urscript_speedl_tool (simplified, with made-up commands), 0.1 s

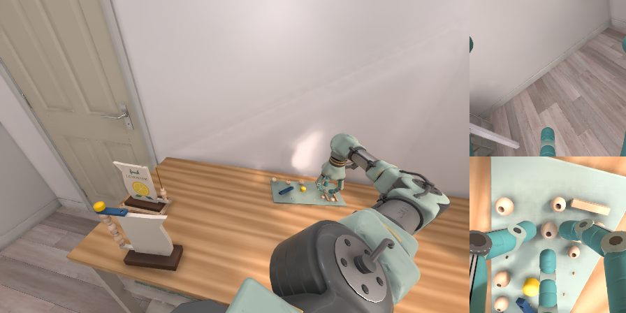R 410 552 595, 5 99 11, -36 12 -92, 27, tips 0 -22 147, 19 11 147, -18 11 147. L -569 139 -293, -83 25 50, 51 -4 86, 142, tips 0 82 147, 71 -41 147, -71 -41 147. Base. Head -56 33. Camera 1373, 0 54 84, 100 0 0

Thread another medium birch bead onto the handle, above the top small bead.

right: speedl(in_tool([-0.002, 0.005, 0.032, 0.00, 0.00, 0.00]), a=5)
right: rq_move(205)
right: set_thumb([0.000, 0.000, 0.000])
right: set_index([0.000, 0.000, 0.000])
right: set_middle([0.000, 0.000, 0.000])
left: speedl(in_tool([0.000, 0.000, 0.000, 0.00, 0.00, 0.00]), a=5)
left: rq_move(0)
left: set_thumb([0.000, 0.000, 0.000])
left: set_index([0.000, 0.000, 0.000])
left: set_middle([0.000, 0.000, 0.000])
set_base([0.000, 0.000, 0.00])
set_head([0.00, 0.00])
